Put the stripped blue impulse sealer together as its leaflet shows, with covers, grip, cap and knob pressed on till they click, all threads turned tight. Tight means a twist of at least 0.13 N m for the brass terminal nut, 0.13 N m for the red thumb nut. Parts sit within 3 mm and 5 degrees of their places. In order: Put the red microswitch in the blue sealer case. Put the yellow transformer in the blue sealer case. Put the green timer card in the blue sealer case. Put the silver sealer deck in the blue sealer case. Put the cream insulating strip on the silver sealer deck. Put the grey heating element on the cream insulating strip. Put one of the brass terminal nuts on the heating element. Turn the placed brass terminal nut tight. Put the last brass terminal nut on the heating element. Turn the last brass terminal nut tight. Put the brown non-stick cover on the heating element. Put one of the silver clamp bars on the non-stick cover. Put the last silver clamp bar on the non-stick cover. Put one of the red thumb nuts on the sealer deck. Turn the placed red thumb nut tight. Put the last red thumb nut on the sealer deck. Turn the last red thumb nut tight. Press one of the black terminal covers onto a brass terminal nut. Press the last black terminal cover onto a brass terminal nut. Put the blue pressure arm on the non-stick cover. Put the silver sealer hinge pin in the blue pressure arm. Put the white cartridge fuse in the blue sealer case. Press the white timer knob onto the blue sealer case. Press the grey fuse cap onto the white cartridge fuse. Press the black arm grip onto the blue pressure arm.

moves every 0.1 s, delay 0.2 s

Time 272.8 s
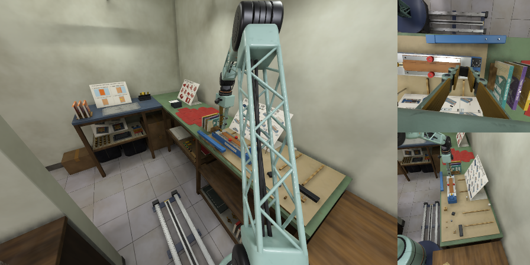C532 R544626482500600498453502588027e539487379

R500505501
R500503500500500500500
hold
hold
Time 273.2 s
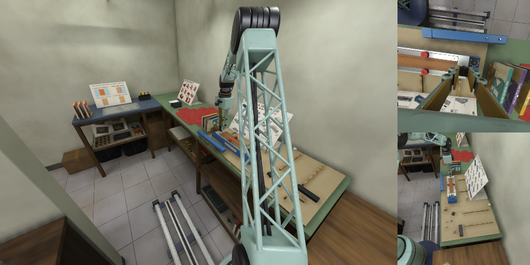C532 R544629484500600500448500586027e539488380

hold
hold
R498504499500500501500
R497507499
R498510499
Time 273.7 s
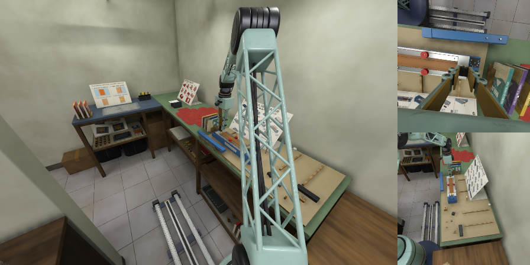C532 R544629484500600500448500586027e539489381

R499510499
R500511500
R500511500
R500510500
